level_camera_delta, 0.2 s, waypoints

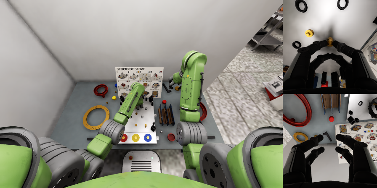R 230 507 422, 2 96 28, -100 0 7, 30, tips 18 -23 146, 18 23 147, -18 23 147, -18 -23 147. L -26 770 404, 0 100 0, -36 0 93, 10, tips 18 13 146, 18 -13 147, -18 -4 143, -18 7 143. Base. Head 0 55. Camera 827, 0 82 57, 100 0 0

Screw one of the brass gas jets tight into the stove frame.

R500500500500500500501t500500501i500500500m500500500r500500500 L500500491500560500490t500485493i500521489m500513494r500487493 B500500500
